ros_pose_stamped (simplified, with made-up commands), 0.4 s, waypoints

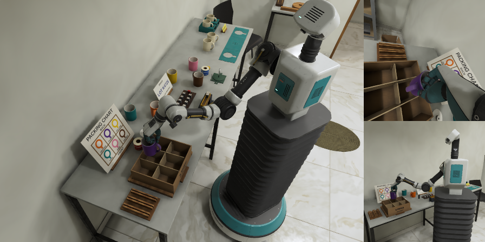R 617 -222 195, -9 1 -100, 99 -8 -10, 0, tips 18 36 125, 21 52 121, 5 49 116, -10 40 66, -21 39 60. Base. Camera 907 563 1227, -34 -60 -73, -88 48 1
pose: {position: {x: 0.6170, y: -0.2222, z: 0.1953}, orientation: {x: -0.733, y: -0.678, z: 0.030, w: 0.037}}
gripper: {position: 0.0000}
thumb: {thumb_x: 0.0178, thumb_y: 0.0364, thumb_z: 0.1255}
index: {index_x: 0.0212, index_y: 0.0517, index_z: 0.1208}
middle: {middle_x: 0.0048, middle_y: 0.0487, middle_z: 0.1164}
ring: {ring_x: -0.0100, ring_y: 0.0401, ring_z: 0.0664}
little: {little_x: -0.0210, little_y: 0.0388, little_z: 0.0598}
base: {forward: 0.0000, left: 0.0000, turn_left: 0.000}

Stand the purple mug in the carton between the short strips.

pose: {position: {x: 0.6162, y: -0.2209, z: 0.1328}, orientation: {x: -0.744, y: -0.668, z: 0.021, w: 0.012}}
gripper: {position: 0.0001}
thumb: {thumb_x: 0.0160, thumb_y: 0.0691, thumb_z: 0.1101}
index: {index_x: 0.0197, index_y: 0.0370, index_z: 0.1122}
middle: {middle_x: 0.0053, middle_y: 0.0393, middle_z: 0.1100}
ring: {ring_x: -0.0101, ring_y: 0.0403, ring_z: 0.0655}
little: {little_x: -0.0207, little_y: 0.0386, little_z: 0.0598}
